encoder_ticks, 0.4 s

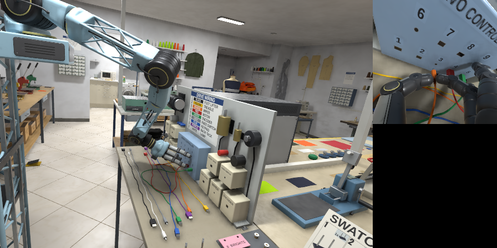R joints 28 105 34 102 0 -81 18, 707 38 67, 82 -20 -53, 7 -89 45, 5, tips 0 -16 158, 30 95 176, 0 12 163, -30 95 176. Torso joints 948. Base. Camera 230 -982 565, 43 87 -24, 90 -41 11
2369,3239,2435,3212,2044,1131,2257,5,0,-16,158,30,95,176,0,12,163,-30,95,176,948,0,0,2048

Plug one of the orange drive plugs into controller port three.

2369,3238,2434,3211,2044,1132,2257,16,0,-22,158,30,115,165,0,19,161,-30,115,165,948,0,0,2048
